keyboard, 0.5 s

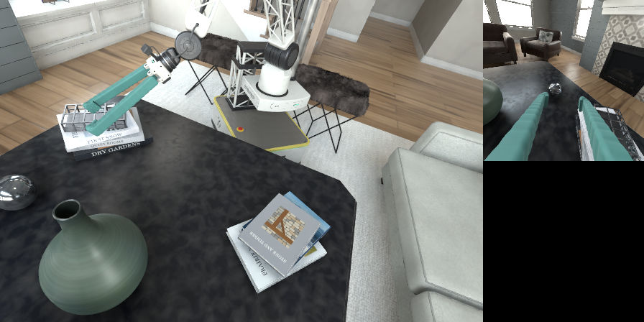R -431 569 707, -74 57 -36, -45 -1 89, 107. Camera 1286, 11 70 70, 99 -16 0

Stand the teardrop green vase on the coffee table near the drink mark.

> d59 r37 s96 q3 x2
